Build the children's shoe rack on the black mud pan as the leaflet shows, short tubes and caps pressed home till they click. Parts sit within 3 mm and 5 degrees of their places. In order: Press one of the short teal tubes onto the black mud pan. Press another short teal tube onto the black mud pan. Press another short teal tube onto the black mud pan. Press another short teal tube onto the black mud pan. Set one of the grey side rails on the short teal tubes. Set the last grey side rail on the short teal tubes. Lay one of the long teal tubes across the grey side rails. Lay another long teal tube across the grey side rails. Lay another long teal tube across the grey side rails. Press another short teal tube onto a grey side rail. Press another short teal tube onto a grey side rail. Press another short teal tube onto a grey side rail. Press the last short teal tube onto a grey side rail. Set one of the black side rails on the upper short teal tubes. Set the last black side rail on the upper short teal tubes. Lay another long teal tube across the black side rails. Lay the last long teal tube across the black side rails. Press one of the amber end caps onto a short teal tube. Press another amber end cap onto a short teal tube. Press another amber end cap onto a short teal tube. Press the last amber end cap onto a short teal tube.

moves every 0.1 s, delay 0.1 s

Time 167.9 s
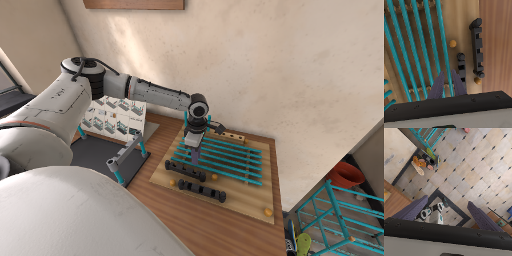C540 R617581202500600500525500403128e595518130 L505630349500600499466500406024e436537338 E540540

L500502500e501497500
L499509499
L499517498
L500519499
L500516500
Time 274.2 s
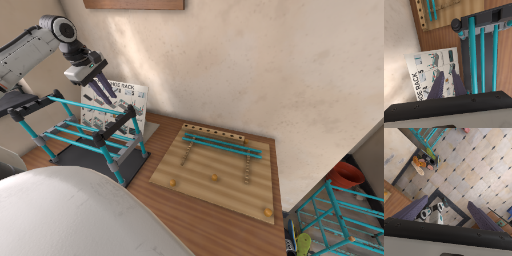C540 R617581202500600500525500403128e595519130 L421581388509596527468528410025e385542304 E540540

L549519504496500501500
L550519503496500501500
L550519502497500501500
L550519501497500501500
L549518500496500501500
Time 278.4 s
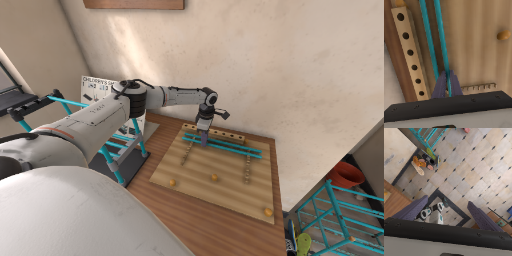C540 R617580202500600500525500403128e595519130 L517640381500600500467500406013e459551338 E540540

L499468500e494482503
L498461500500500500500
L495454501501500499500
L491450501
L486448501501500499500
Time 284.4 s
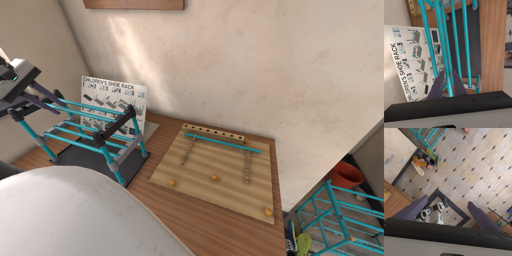C540 R617581202500600500525500403128e595519130 L375579371514591539469541414025e375547276 E540540

L502476500499500500500
L505469501
L514470504499500501500
L529479509498500501500
L542490514498500501500
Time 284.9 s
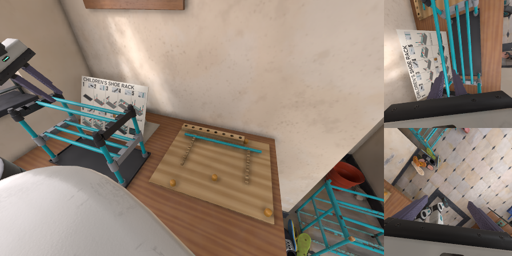C540 R617581202500600500525500403128e595519130 L380566372514592537469540414025e376543282 E540540

L548502516498500501500
L549511516
L549516516498500500500
L550518515498500500500e508499521
L550518514498500500500e509499522
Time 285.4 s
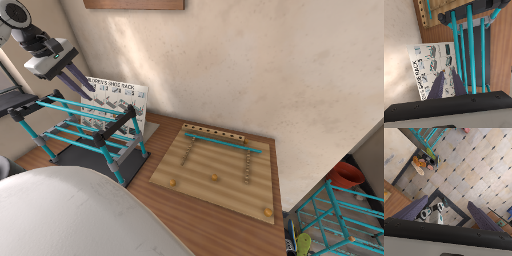C540 R617581202500600500525500403128e595519130 L407569381512593534469536412025e379540292 E540540

L549518512e510498523
L549518512499500500500
L550518511498500501500
L551518510
L550518509498501500500
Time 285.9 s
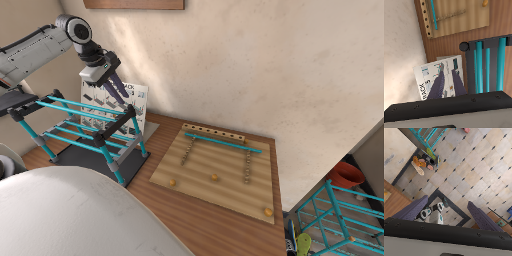C540 R617580202500600500525500403128e595519130 L434579387510595530468532411025e386539305 E540540

L550517508498501500500
L551517507499500500500
L551518506499500500500
L550518505498500501500
L550518504498500501500e532501526
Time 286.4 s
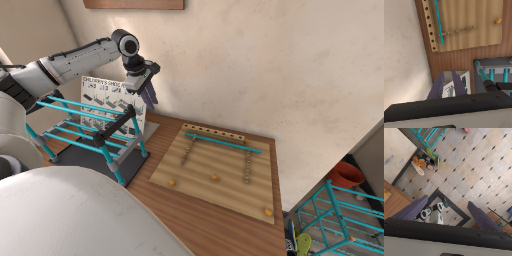C540 R617580202500600500525500403128e595519130 L462589391510596527468529410025e400539321 E540540

L551518502e533501524
L551517501499500500500e535501522
L551517501498500500500
L552518500
L550521499499500500500
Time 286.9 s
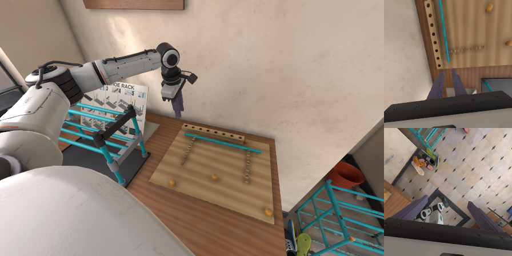C540 R617581202500600500525500403128e595519130 L491600391508597523468525409025e420540333 E540540

L548524498499500501500
L545528499499500500500
L540534499499501500500
L532536499499501500500
L522536500499500500500
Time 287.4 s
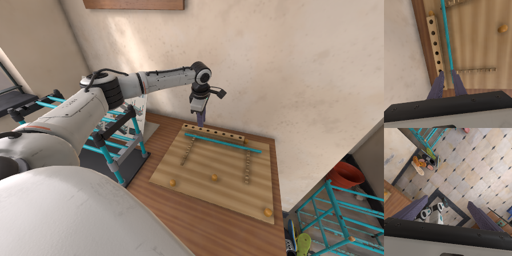C540 R617581202500600500525500403128e595519130 L515616390507598520467521408025e443546339 E540540

L513533500e515511499
L506527500e508509499
L502518500e502505499
L501509500e502504500
Le500501500
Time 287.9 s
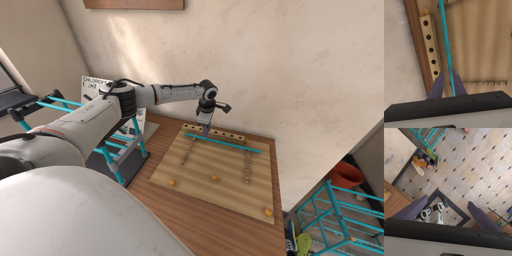C540 R617581202500600500525500403128e595519130 L520630390507598520467521408025e452552339 E540540

hold
hold
L499509500
L499518500
L500519500
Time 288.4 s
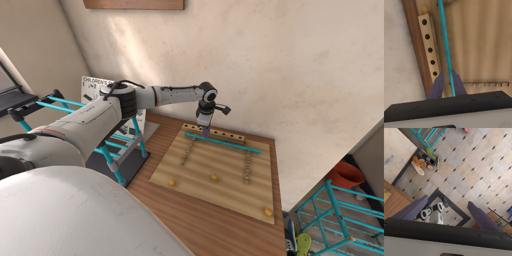C540 R617581202500600500525500403128e595519130 L520633390507598520467521408025e452553339 E540540

L500515500
L500512500
L500509500
L500505500
hold
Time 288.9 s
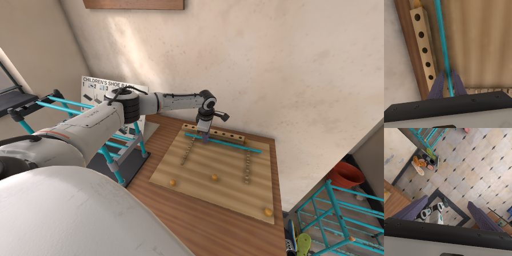C540 R617581202500600500525500403128e595519130 L520640390507598520467521408025e453556338 E540540

L500500500
L500500500500500500475
hold
hold
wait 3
L500494500
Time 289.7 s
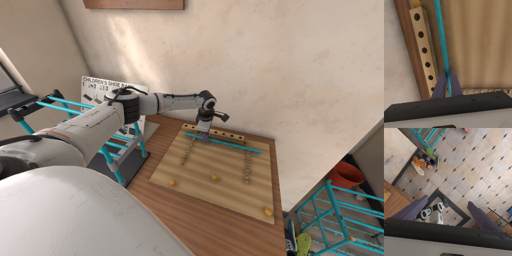C540 R617581202500600500525500403128e595519130 L520640390507598520467521408013e453557338 E540540

L500484500
L500472500
L498464500
L495457500
L492452499500500500500
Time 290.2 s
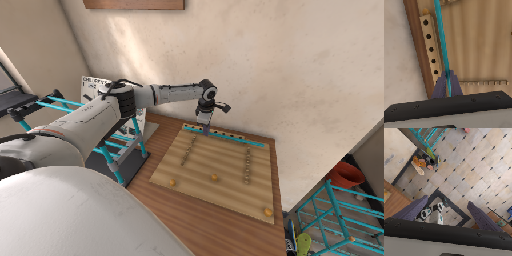C540 R617581202500600500525500403128e595519130 L520627390507598520467521408013e451552339 E540540

L487450499501500500500e482478501
L483450499501500499500e478476500
L477453499
L471457499500500500500
L465460499501500500500
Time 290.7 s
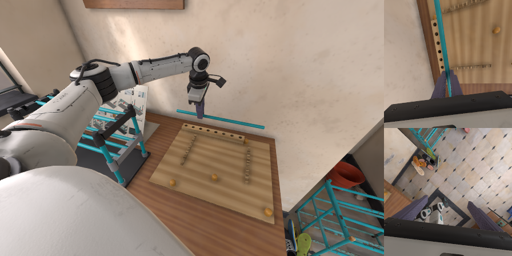C540 R617580202500600500525500403128e595519130 L510600390508597522467523409013e440541339 E540540

L460465498
L456471498501500499500
L454476498502500499500
L451480498
L450484497501500500500
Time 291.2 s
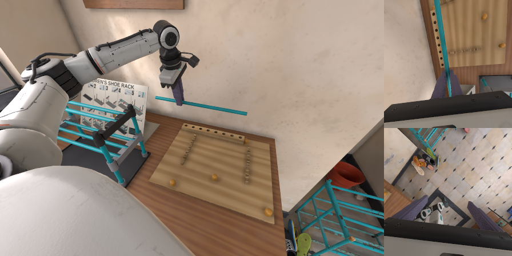C540 R617580202500600500525500403128e595519130 L487583389510596525467527409013e421536334 E540540

L449487496501499500500
L449487496502499499500
L449487494
L449487492501500500500
L449487491501500500500
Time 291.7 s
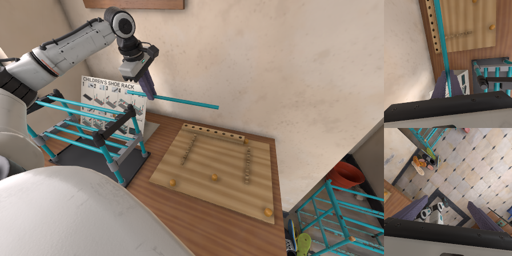C540 R617580202500600500525500403128e595519130 L458575387511595528468530410013e401537322 E540540

L450487491502500500500
L450487489
L450487488501500499500
L450487487501500499500
Re500500499 L450487485502500500500e484508474
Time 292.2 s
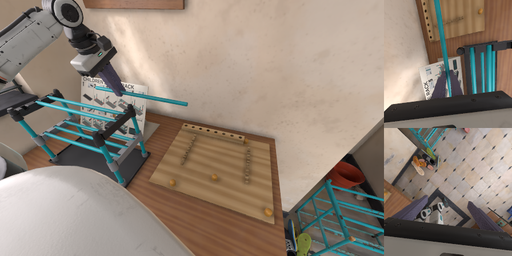C540 R617580202500600500525500403128e595519130 L430568381512594531468533411013e387539306 E540540

L451487485502499500500e487510476
L452488484501499499500e489508477
L452488483501500499500e488499474
L452487482e487490469
Re500500500 L451489481502499500500e488484466
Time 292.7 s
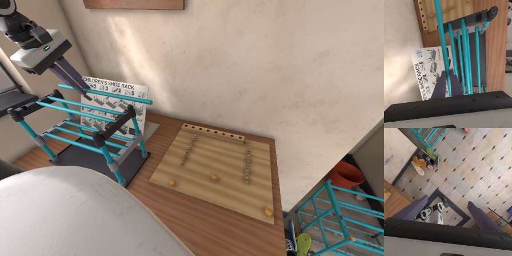C540 R617581202500600500525500403128e595519130 L403561372513593534468537412013e379542291 E540540

Re500500500 L451492482e490483464
L452498482502500500500e493490468
L455507483502500500500
L463517486502499500500
L474525490
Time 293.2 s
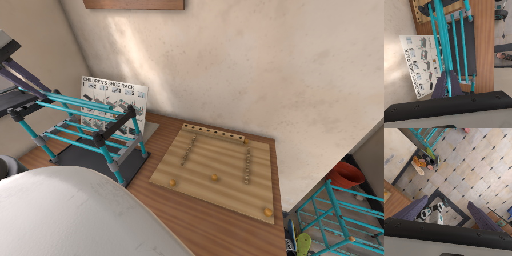C540 R617581202500600500525500403128e595519130 L377561363514592537469540414013e374537274 E540540

L485527494500500500500
L493523497
L498516499
hold
hold
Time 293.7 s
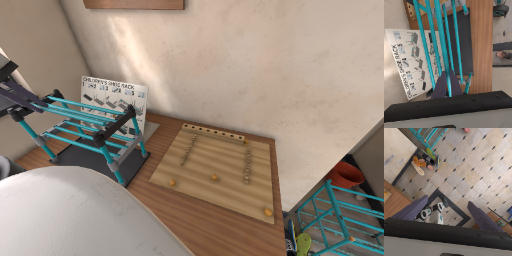C540 R617581202500600500525500403128e595519130 L372573361513592538469540414013e373542267 E540540

L500500500500500499500
hold
hold
L500505500
L500510500
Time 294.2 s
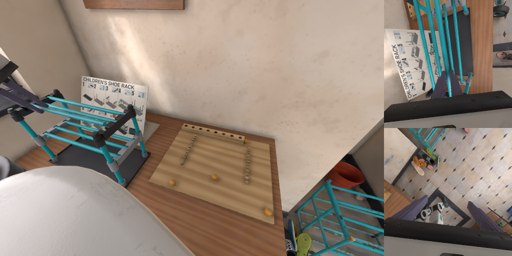C540 R617581202500600500525500403128e595519130 L371573361514591538469541414013e373542267 E540540

L499511500
L500511500
L500511500
L500510500
L500505500
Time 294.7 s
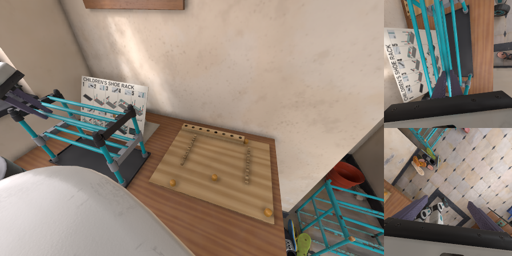C540 R617581202500600500525500403128e595519130 L371579361514591538469541414013e373544266 E540540

hold
L500504500
hold
L500500501500500500500
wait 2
L500501500
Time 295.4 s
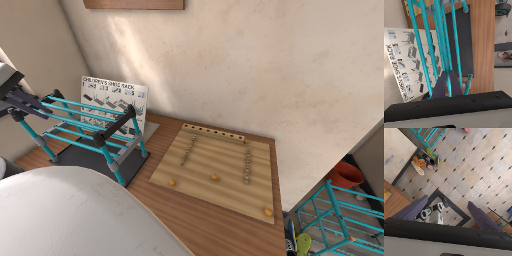C540 R617581202500600500525500403128e595519130 L371579361514591539469541414013e373545265 E540540

L500501500500500500512
hold
hold
hold
L500499500
L500491500
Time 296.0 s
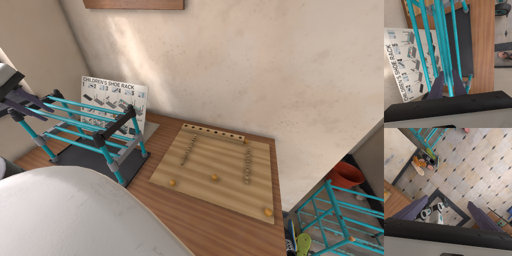C540 R617581202500600500525500403128e595519130 L371579361514591539469541414025e373545265 E540540

L501482499
L506475499499497500500
L514472500497493499510
L528477500496489498500
L542486500496485497500
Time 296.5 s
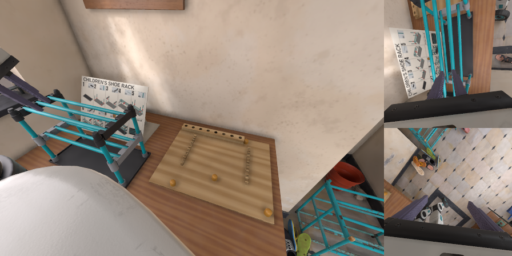C540 R617581202500600500525500403128e595519130 L376568361512592537476539411025e373540268 E540540

L550495499496483496500
L553500499496483496500
L554502499496483495500
L555503499496483494500e503496520
L555504498497483494500e504498523
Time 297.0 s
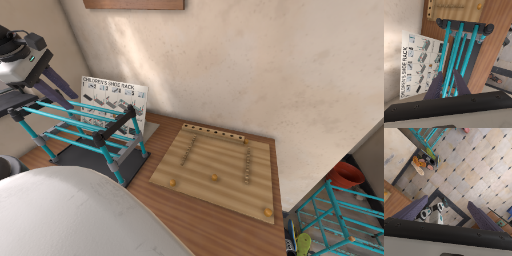C540 R617581202500600500525500403128e595519130 L404566360507594534508533406035e374536273 E540540

L555503498497482494500e506499528
L555502497497482494500e508496531
L555503496497483494500e510497533
L555503495498483493500e513499535
L554503494499482493500
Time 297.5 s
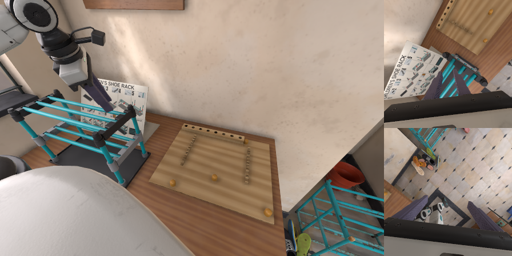C540 R617581202500600500525500403128e595519130 L434568358506595531542526413035e378534289 E540540

L554503493499482493500
L555503492499482493500
L554503492500482493500
L554503491500482493500
L553502489500482494500
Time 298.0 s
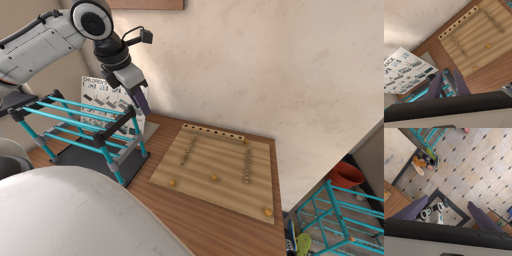C540 R617581202500600500525500403128e595519130 L464569353506594533571519432035e391536312 E540540

L553503487501483494500
L553503486502483493500e551504536
Re500500500 L552505485502482493500e551495529
L551509485502482494500e550487522
L549516485502483494500e547486517
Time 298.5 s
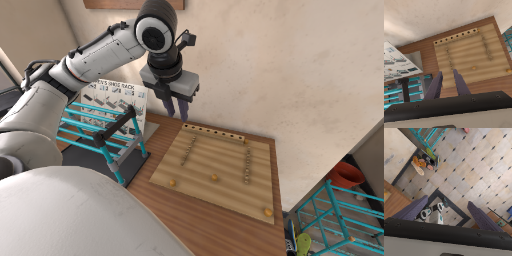C540 R617581202500600500525500403128e595519130 L493572345505593537591511461035e419539333 E540540

L545524486503484494500e545485511
L541531487503485495500e542486508
L535538489502486495500e539493505
L530544491502488496500e536505504
L523550493502490496500
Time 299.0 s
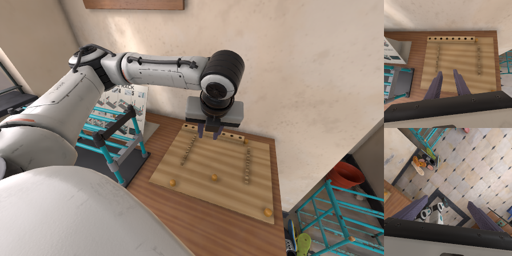C540 R617581202500600500525500403128e595519130 L516588338500590544599505489035e444532339 E540540

L518552495502491497500
L512553496501493497500
L509553497501494498500
L505548498501496498500e509522498
L502541499500497498500
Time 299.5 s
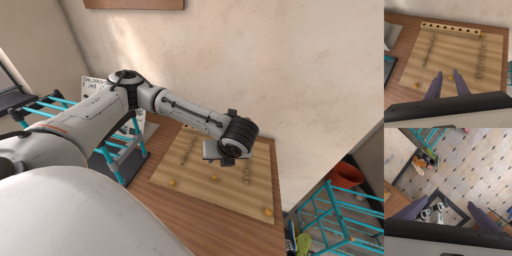C540 R617581202500600500525500403128e595519130 L524616336497588547600501504035e459545339 E540540

L501533500500498499500
L500525500
L500514499500499499500
L500505499
L500501500500500500500
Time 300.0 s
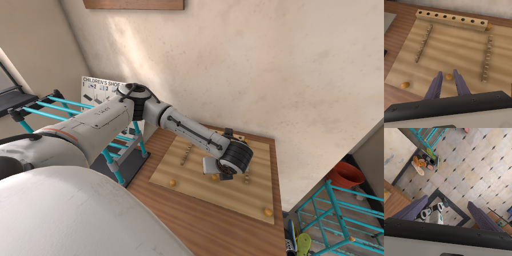C540 R617581202500600500525500403128e595519130 L524630336497588547600500508035e461553338 E540540

hold
hold
L500507500
L500516501
L500519501
L500516500
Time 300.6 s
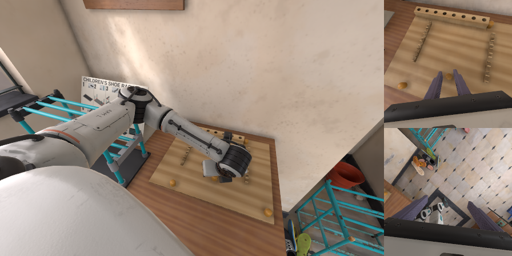C540 R617581202500600500525500403128e595519130 L524634336496588547600500508035e462555337 E540540

L500513499
L500510499e503502499
L500506500
hold
hold
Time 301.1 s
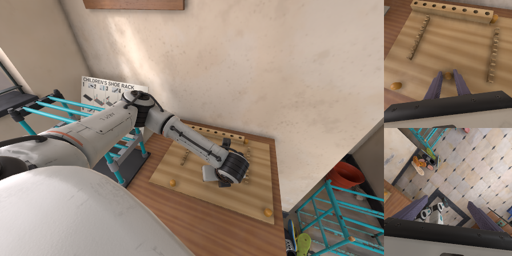C540 R617581202500600500525500403128e595519130 L524640336497588547600500508035e463558337 E540540

L500500500500501500465
hold
L500500500500500500500
hold
hold
hold
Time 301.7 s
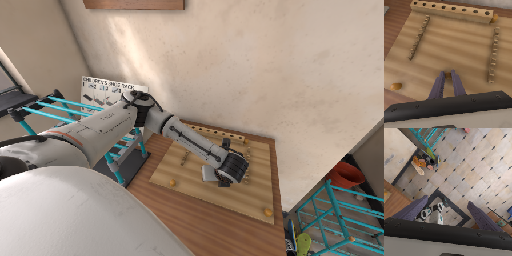C540 R617581202500600500525500403128e595519130 L524640336497588547600500507022e462558337 E540540

L500499500
L500490500
L500479500
L498467502
L496459503e492478505
L492453506e488474505
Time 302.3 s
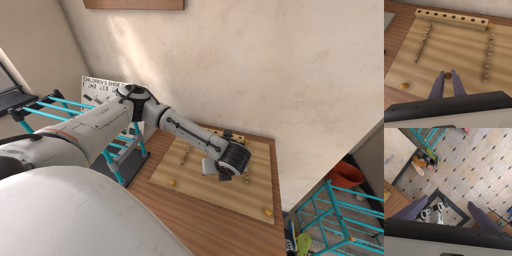C540 R617581202500600500525500403128e595519130 L524629336497588547600499507022e461554338 E540540

L487451510e482475504
L482452514e474476503
L477455517e470477501
L472459521e463480498
L469464524e461483495
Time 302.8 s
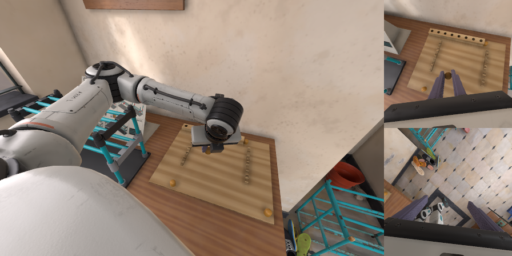C540 R617581202500600500525500403128e595519130 L514603343497588547600499507022e448540340 E540540

Re500500500 L465470527
L463474529
L461479530
L459484531
L458486532
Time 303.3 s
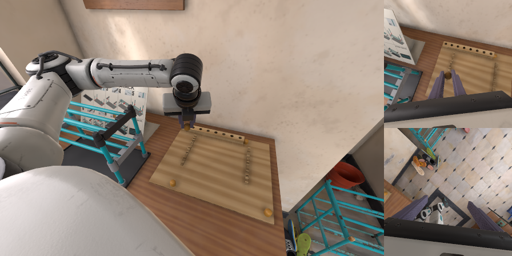C540 R617581202500600500525500403128e595519130 L494588359497588547600500507022e424534335 E540540

L457489532
L456491531
L456492530
L454492527
L452492524
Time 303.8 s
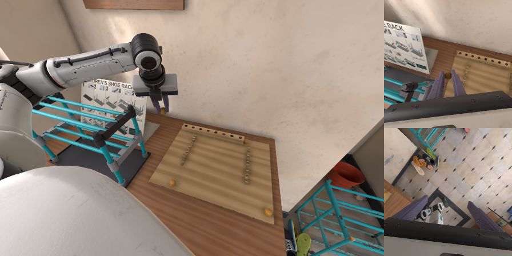C540 R617581202500600500525500403128e595519130 L470583376497588547600500507022e403537323 E540540

L451492522
L450492520
L450492518
L449492516e485506479
L448492514e487507481
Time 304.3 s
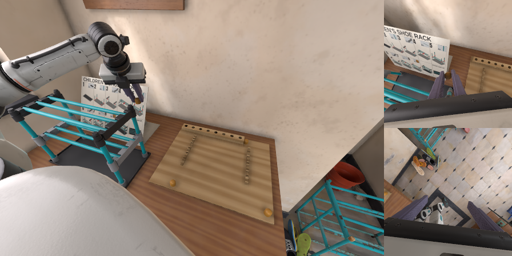C540 R617581202500600500525500403128e595519130 L443578388497588547600500507022e390539311 E540540

L448492513e490507483
L448492512
L448492511
L447492509
L447492508
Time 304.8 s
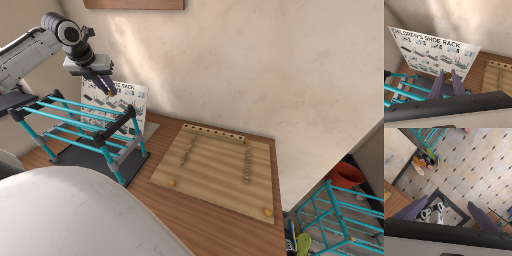C540 R617581202500600500525500403128e595519130 L414574395498588547600499507022e384542302 E540540

L447492507
L446492507e499502498
L446493506e500502500
L447493505500499501500e502500503
L447492504
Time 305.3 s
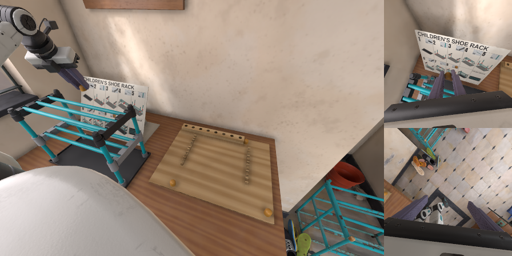C540 R617581202500600500525500403128e595519130 L384569398498588547600499507022e383543299 E540540

L449491504
L454493504
L461496503
L469499503
L477502502
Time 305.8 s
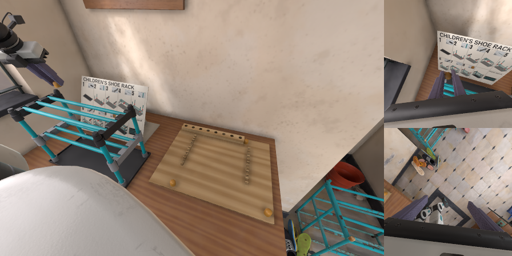C540 R617581202500600500525500403128e595519130 L360566400498589546600499507022e386540305 E540540

L487502502
hold
hold
hold
L501504500
